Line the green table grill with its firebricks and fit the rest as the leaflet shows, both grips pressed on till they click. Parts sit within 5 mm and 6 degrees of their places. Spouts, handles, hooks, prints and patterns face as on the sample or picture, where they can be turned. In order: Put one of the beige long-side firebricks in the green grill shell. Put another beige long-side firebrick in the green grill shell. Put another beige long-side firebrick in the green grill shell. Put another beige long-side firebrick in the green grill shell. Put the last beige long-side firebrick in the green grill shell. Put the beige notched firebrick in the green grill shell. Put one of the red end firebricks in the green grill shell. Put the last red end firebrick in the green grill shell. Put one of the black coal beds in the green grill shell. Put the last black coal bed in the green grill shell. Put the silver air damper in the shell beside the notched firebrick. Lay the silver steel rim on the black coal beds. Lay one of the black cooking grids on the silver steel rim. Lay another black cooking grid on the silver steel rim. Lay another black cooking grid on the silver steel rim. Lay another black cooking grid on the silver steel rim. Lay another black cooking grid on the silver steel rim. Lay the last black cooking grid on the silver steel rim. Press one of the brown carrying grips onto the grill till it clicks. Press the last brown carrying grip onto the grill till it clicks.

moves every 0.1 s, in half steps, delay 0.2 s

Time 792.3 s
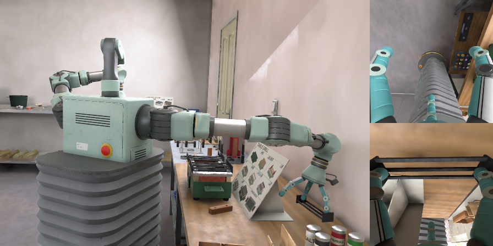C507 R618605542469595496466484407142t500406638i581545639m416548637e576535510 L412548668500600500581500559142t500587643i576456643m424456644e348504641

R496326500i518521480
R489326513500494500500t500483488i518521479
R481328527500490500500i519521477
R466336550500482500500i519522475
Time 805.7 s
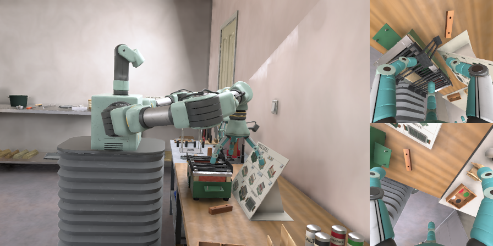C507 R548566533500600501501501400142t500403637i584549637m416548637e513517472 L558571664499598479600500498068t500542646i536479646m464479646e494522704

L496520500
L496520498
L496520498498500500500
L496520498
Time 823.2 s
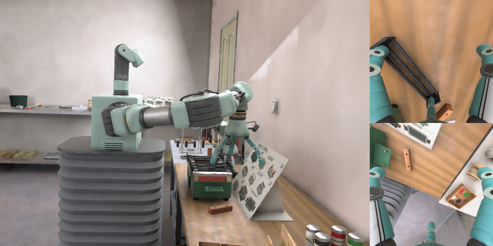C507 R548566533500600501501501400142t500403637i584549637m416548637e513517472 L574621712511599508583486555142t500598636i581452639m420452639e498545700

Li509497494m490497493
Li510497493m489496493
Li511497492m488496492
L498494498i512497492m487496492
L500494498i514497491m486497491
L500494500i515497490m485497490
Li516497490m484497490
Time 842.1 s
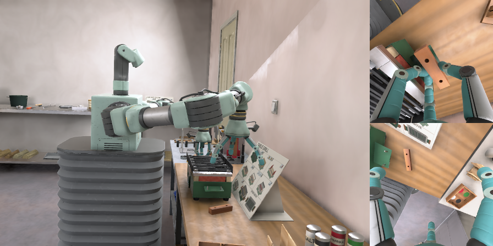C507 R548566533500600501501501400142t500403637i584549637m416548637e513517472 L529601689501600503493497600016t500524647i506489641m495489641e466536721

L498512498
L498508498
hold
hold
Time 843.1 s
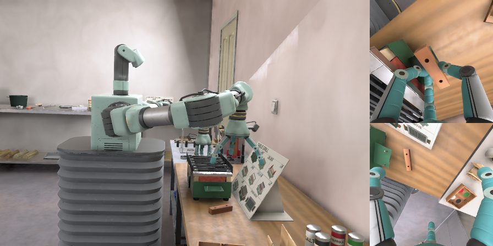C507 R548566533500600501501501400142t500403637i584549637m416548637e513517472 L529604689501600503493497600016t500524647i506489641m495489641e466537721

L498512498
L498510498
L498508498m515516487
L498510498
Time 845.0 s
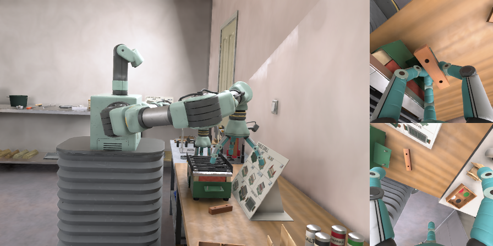C507 R548566533500600501501501400142t500403637i584549637m416548637e513517472 L529607689502600504492496600016t500524646i506490641m495489640e467538721

hold
hold
hold
L498494498
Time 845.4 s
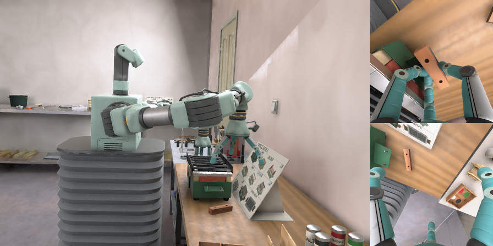C507 R548566533500600501501501400142t500403637i584549637m416548637e513517472 L529607690501600504492496600016t500524646i506489641m495489641e467538721

L498490498
hold
hold
Li484517486
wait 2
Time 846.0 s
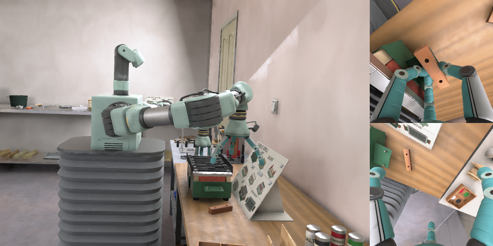C507 R548566533500600501501501400142t500403637i584549637m416548637e513517472 L529607690501600504492496600016t500524646i506489641m495489641e467538721

L498496498
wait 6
Li485517486m514516487
hold
Li486517486m513516487
hold
Li487517486m512516487
Lt500478490i489512490m510512490
L498494498498500500500t500491497i498505497m502505497
L498492498t500501500i504500500m496500500
L498490498494500498500t500502500i506499501m495499501
L498492500490500498500t500503500i506499501m494499501
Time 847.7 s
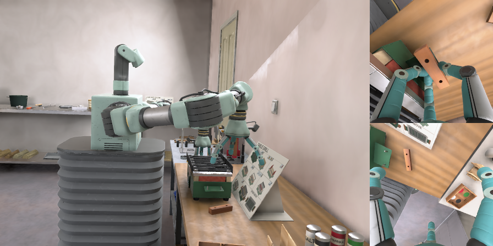C507 R548566533500600501501501400142t500403637i584549637m416548637e513517472 L529607690501600504492496600017t500524646i506489641m494489641e467538721

L498494502486500499500t500503500i505498501m495499501
L498496502484500499500t500506500i512496503m487497503
L498496502484500499500t500503499i513497503m484496504
L498496502486500499500t500501500i511499503m487498504
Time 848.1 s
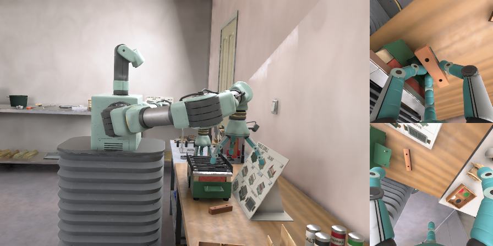C507 R548566533500600501501501400142t500403637i584549637m416548637e513517472 L529606690502600500492500600026t500528647i512487642m489487642e465538721

L498496502488500499500t500499500i507500502
L498496500490500498500t500499500
hold
L498496500496500500500
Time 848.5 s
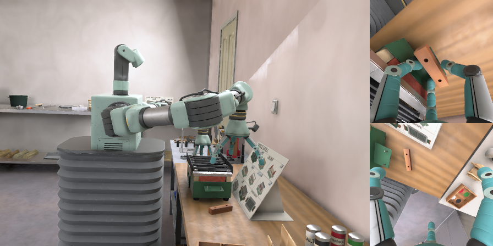C507 R548566533500600501501501400142t500403637i584549637m416548637e513517472 L529606690502600492492508599044t500531647i525485646m474484646e463538722

hold
Lm501500500
L498498498
hold
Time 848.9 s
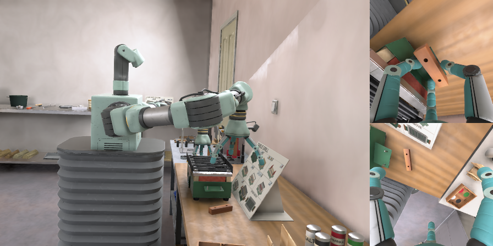C507 R548566533500600501501501400142t500403637i584549637m416548637e513517472 L529606690502599488492512599045t500530646i526485646m473485646e462538722

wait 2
R511488485500508500500 L498476498
R527476471500518500500 L498454498
R552460449500534500500 L498432498
R569446433500546500500 L498418498t500502500i501499500m498499500
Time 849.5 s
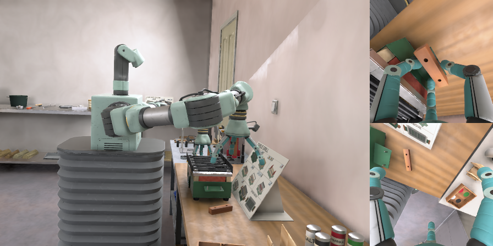C507 R549566532500600501499501400142t500403637i584549637m416548637e513517472 L529605690502599488492512599044t500530646i526485646m474485646e462538722

R580438422500554500500 L498404496
R582434420500556500500 L500392490
R571442430498550498500 L502390462502496500500
R555454443498538498500 L504396426504494502500
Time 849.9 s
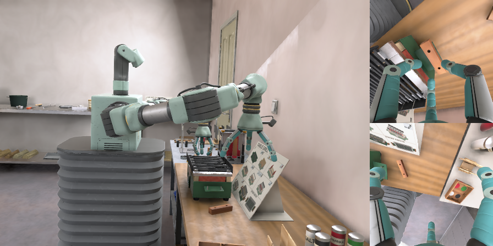C507 R560558523499600501476501403142t500403637i584549637m416548637e512513472 L529592690503599489492512599047t500532646i527485646m473484646e462535722

R534470464498524498500 L508428387506490504500
L511464359508486504500
L514494343510486504500e615490444
L514508335510484504500
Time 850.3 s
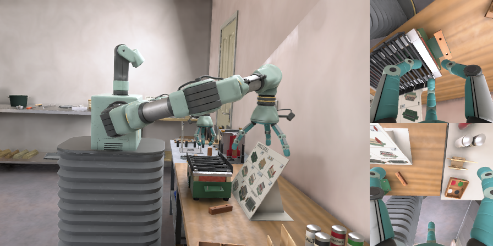C507 R568551515500600500457500410142t500403637i584549637m416548637e512508474 L530578679502600491489509599048t500532646i527484646m472484646e467530721

L514514335510484504500
R496498498 L512514333510484504500
L512516333510484504500
L514514333508484504500
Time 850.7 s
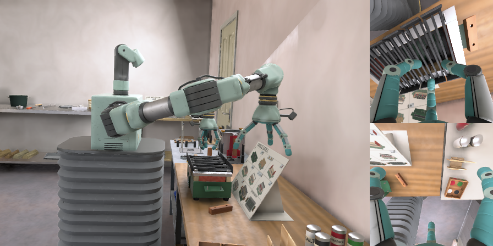C507 R569551514500600500456500410142t500403637i584549637m416548637e512507475 L533579654500600497480503598048t500532646i527484646m472484646e485529711

L514514333508484504500
L514514335508484504500
L512516335510484504500
L512516335510484502500
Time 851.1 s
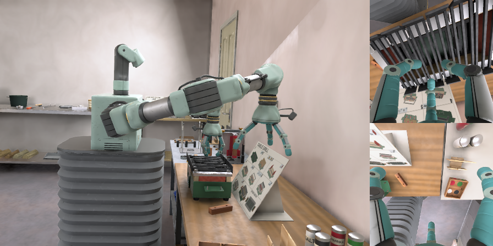C507 R569551514500600500456500410142t500403637i584549637m416548637e512507474 L535582629498600502472498596048t500532646i527484646m472484646e505530694

L512516335510484502500
L514514335510484502500
L514516335510484504500
L514516337508484504500
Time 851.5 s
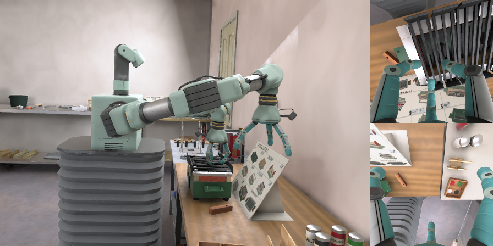C507 R569551514500600500456500410142t500403637i584549637m416548637e512507474 L538585603496600508464491593048t500532646i527484646m472484646e520532669

L512524339508486504500
L510536347508486502500
L508566375506488502500
L506592410504490500500
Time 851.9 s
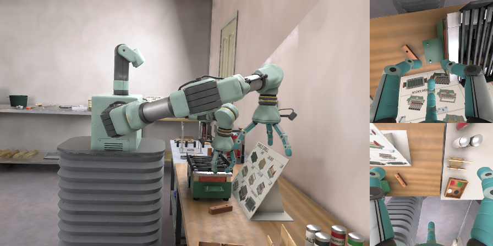C507 R569551513500600500456500410142t500403637i584549637m416548637e512507474 L541588578493599513457485589048t500532646i527484646m472484646e526532642

L504598450
L501584478
L498554494
hold
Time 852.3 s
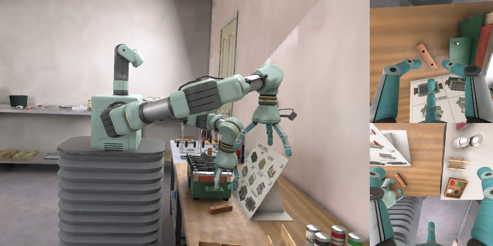C507 R569551513500600500456500410142t500403637i584549637m416548637e512507474 L542599564491598515453482586048t500532646i527484646m472484646e525540622

hold
hold
hold
L498498502
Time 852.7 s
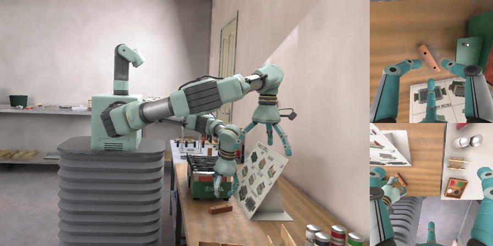C507 R569551514500600500456500410142t500403637i584549637m416548637e512507474 L542606563492599515452483586048t500532646i527484646m472484646e525544621

hold
hold
L498498504
R496496506 L496498506
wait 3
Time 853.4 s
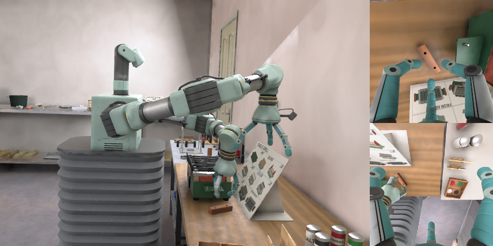C507 R569551514500600500456500410142t500403637i584549637m416548637e512507474 L542607563492599515452483586048t500532646i527484646m472484646e525545621

hold
L498496502
hold
L500504502
L502522502
L504542500
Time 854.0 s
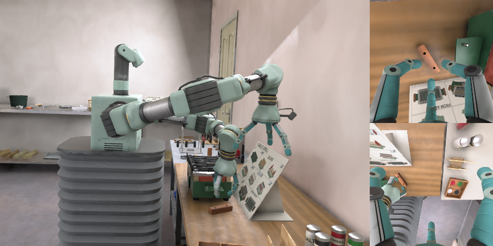C507 R569551514500600500456500410142t500403637i584549637m416548637e512507475 L542607563492599515452483586048t500532646i527484646m472484646e525545622

L504558500
L504562500
L502562500
L500554500
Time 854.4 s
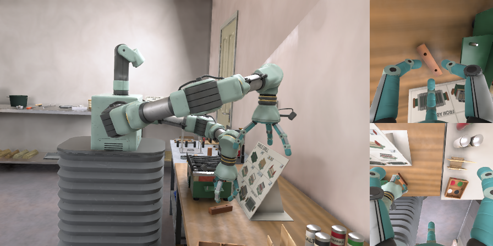C507 R569551514500600500456500410142t500403637i584549637m416548637e512507475 L543613563491598515452483586048t500532646i527484646m472484646e524548621

L498546502
L498534502
L498520502
L498508502
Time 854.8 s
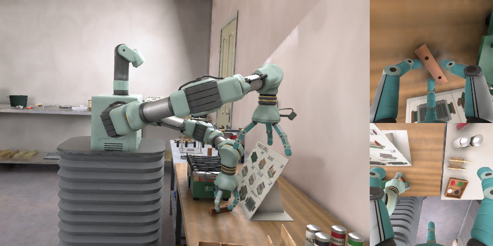C507 R569551514500600500456500410142t500403637i584549637m416548637e512507475 L543622563491598515452483586048t500532646i527484646m472484646e523554620

hold
Lt500493500i494503500m506504500
Lt500488500i490506500m510506500
Lt500488500m510506500
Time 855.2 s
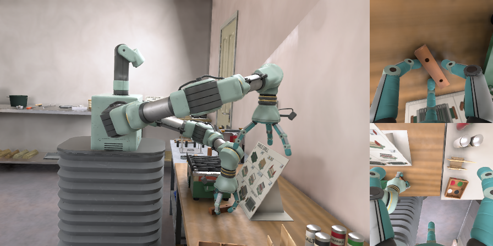C507 R569551514500600500456500410142t500403637i584549637m416548637e512507475 L543624563492599515452483586048t500532646i527484646m472484646e522556619

Lt500494500i490506500m510506500
Lt500495498i496503498m504503498
Lt500485493i485510491m515510491
Lt500476487i476516482m524516482
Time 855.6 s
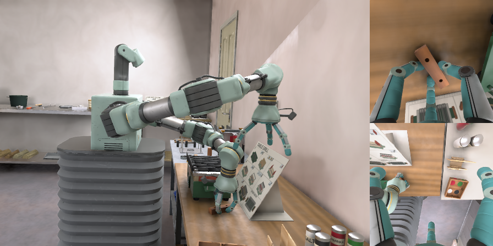C507 R569551514500600500456500410142t500403637i584549637m416548637e512507475 L543624563492599515452483586030t500525648i518488648m482487648e522556619

Lt500473485i474518480m525518480
L496492502t500473486i479518484m521518484
L496482502m516517487
L498470502
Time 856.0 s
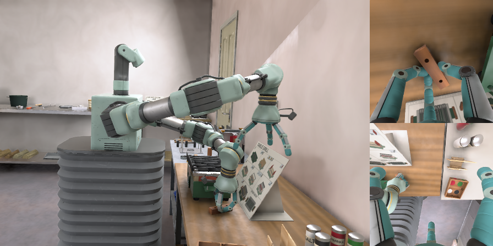C507 R569551514500600500456500410142t500403637i584549637m416548637e512507475 L543624563492599515452483586017t500523646i506488641m494488641e522556619

L498460502
L498462502
L498472502
hold
